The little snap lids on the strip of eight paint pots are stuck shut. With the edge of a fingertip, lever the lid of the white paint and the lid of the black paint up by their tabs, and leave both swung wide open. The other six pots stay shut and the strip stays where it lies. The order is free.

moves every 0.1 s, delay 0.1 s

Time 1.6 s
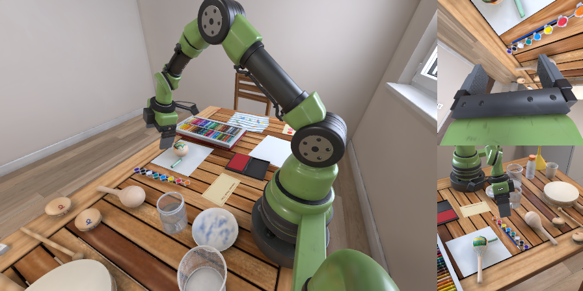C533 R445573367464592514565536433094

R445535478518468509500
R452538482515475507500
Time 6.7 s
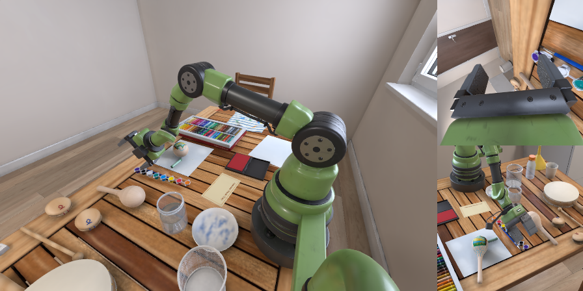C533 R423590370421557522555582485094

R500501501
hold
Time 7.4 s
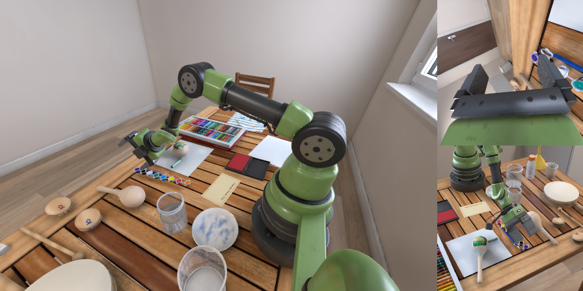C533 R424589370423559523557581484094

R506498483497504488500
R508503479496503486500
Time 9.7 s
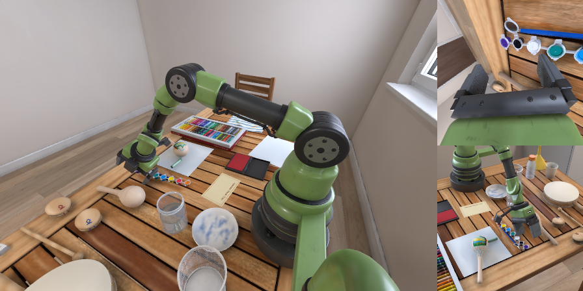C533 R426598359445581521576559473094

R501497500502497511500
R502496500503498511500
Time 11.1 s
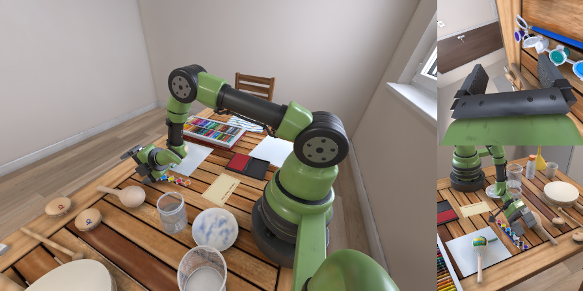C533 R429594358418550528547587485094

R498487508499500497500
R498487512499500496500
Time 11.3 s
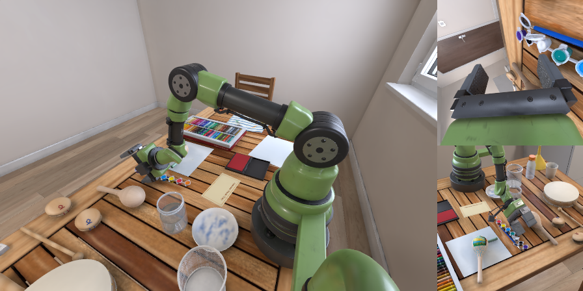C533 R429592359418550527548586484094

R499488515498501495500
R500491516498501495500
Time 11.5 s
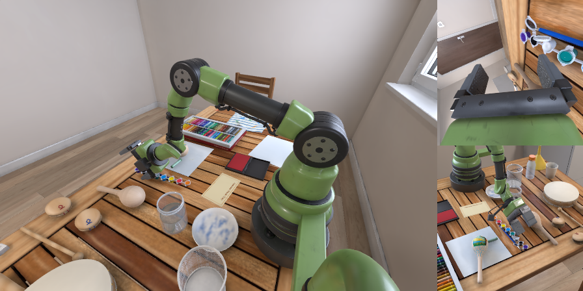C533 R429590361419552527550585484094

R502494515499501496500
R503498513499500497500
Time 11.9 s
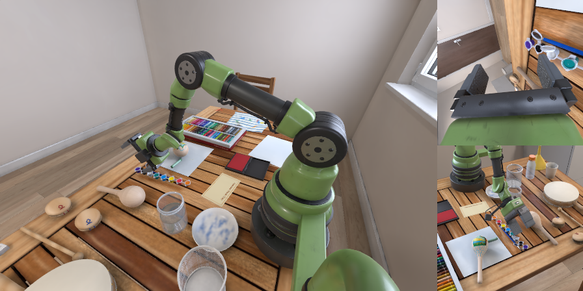C533 R429588366422557527554582482094

R502504507500500499500
R502504506
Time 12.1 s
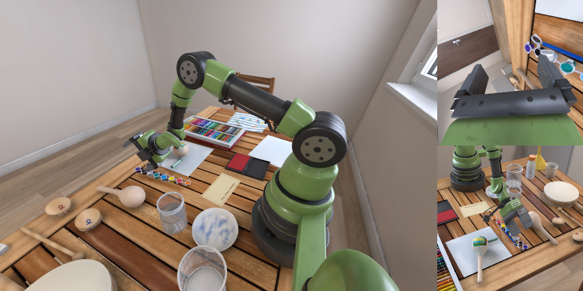C533 R430588367422557527554582482094

R502504505
R501504503
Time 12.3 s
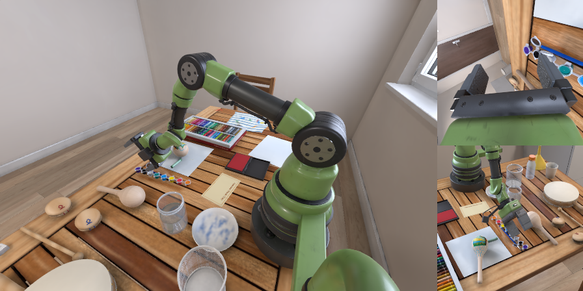C533 R430589368423557527554582482094

hold
hold
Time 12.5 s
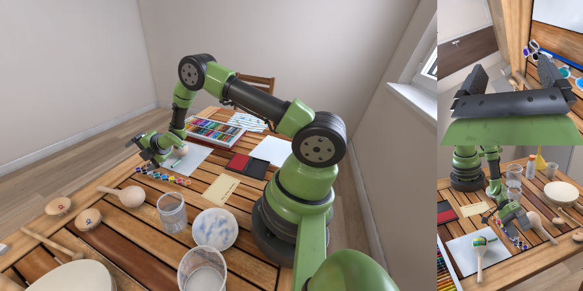C533 R430590369423557527554582482094

hold
hold
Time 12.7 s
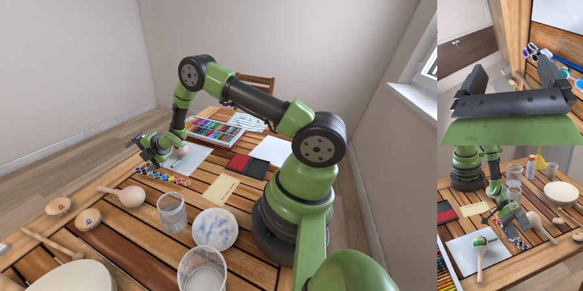C533 R430590369423557527554582482094

R501492497499500499500
R503482494499500498500
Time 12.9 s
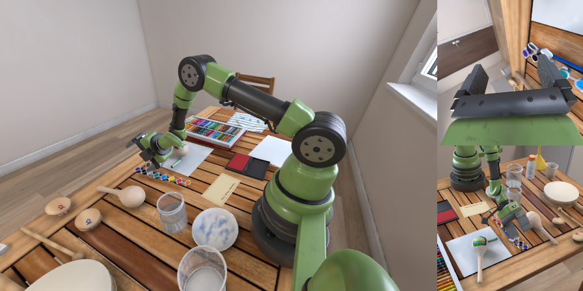C533 R430590369423557527554582482094

R505469489499500497500
R507460485499500496500
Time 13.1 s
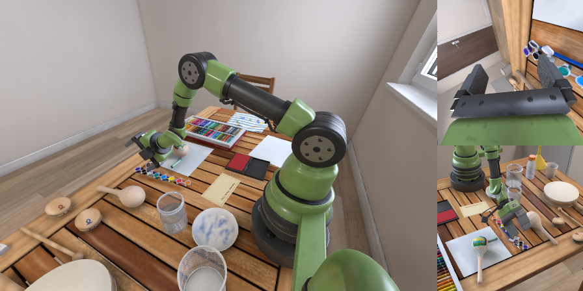C533 R431587367423559526555581481094

R508453482
R508452481499500497500
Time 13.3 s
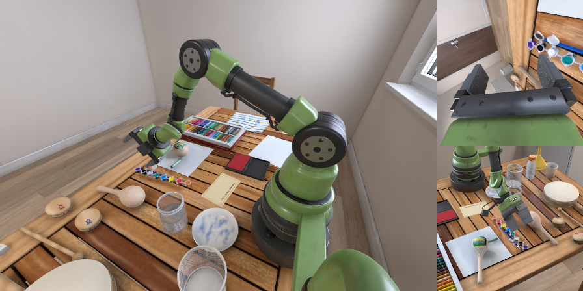C533 R432580365425560526557580480094

R507459484
R505470489499501498500
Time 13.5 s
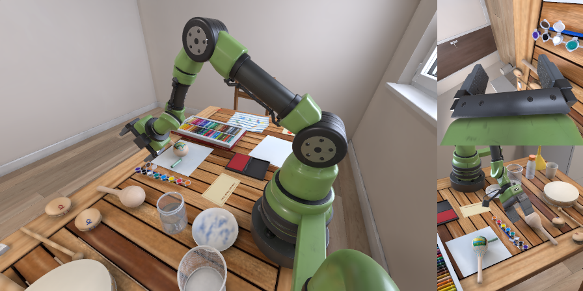C533 R433571362426562526558579480094

R503483494
hold
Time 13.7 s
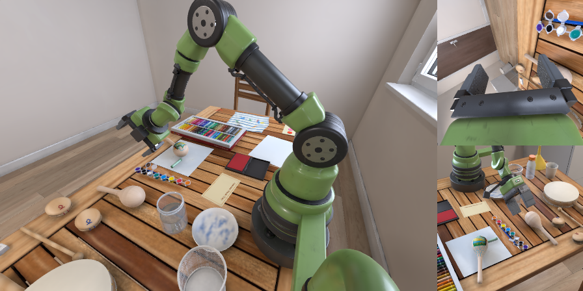C533 R434567360426563526559578479094

hold
hold
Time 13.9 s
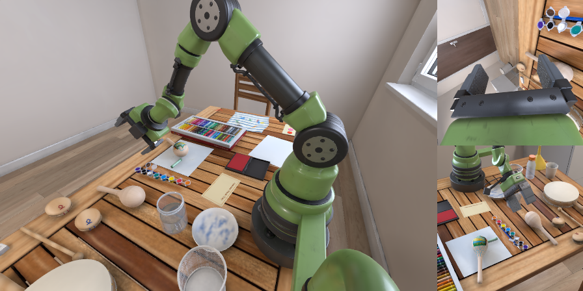C533 R434566360427563526559578479094

hold
hold
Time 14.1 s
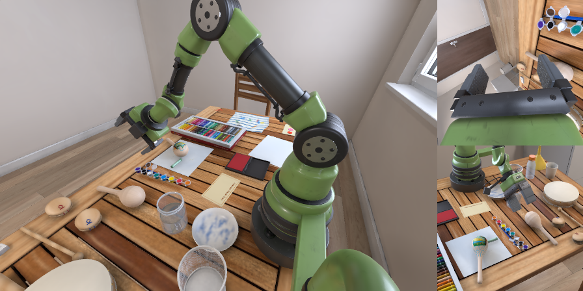C533 R434566359427563526559578479094

hold
hold
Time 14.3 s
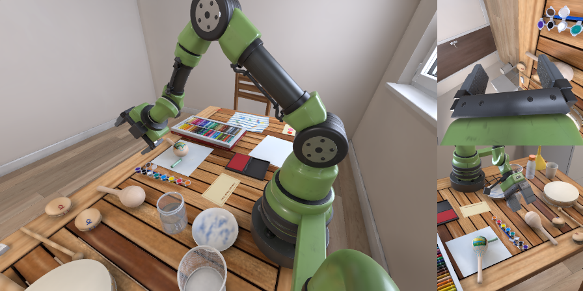C533 R434566360427563526559578479094

hold
hold
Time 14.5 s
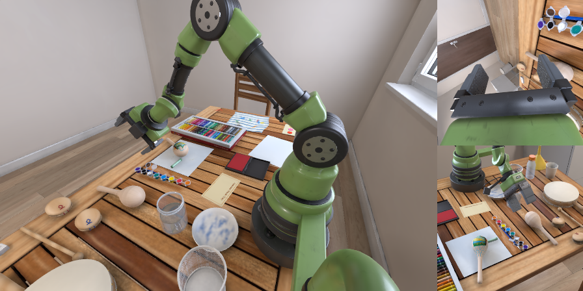C533 R435566360427563526559578479094

hold
hold
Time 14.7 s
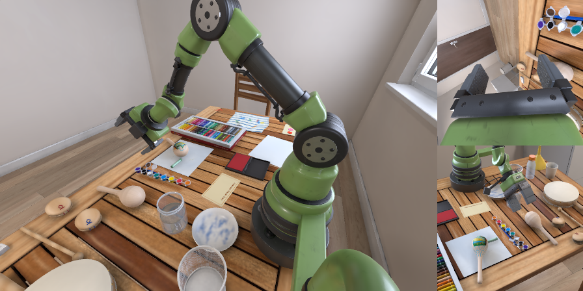C533 R435566360427563526559578479094

done
